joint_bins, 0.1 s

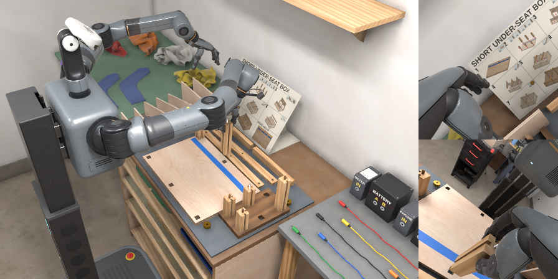R joints 90 35 -80 65 126 -111 -129, 564 -99 214, 0 1 -100, -100 0 0, 26, tips 17 24 123, 25 67 124, 6 66 124, -13 42 56. L joints 77 71 -66 73 -95 59 -164, 695 268 289, 0 1 -100, -100 10 0, 96, tips 17 13 122, 29 -106 123, 6 -107 125, -18 -107 121. Torso joints 708. Base. Camera -204 -1165 1196, 42 66 -62, 84 -54 1

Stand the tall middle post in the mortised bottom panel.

127 126 125 127 127 131 126 29 128 128 128 128 128 128 128 128 128 128 128 128 128 128 128 128 128 128 128 255 128 128 128 128 128 128 128 128 128 128 128 128 128 128 128 128
